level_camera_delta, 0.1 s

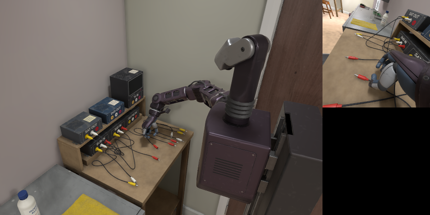R -28 765 966, 22 93 -28, -83 3 -55, 10, tips 15 23 91, 15 56 91, 6 37 62, -8 34 55, -18 32 50. Base. Camera 1619, 1 51 86, 100 -3 0

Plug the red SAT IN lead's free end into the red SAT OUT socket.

R504518503499493503501t500499499i500500500m500500500r500500499l501500499 B500500500
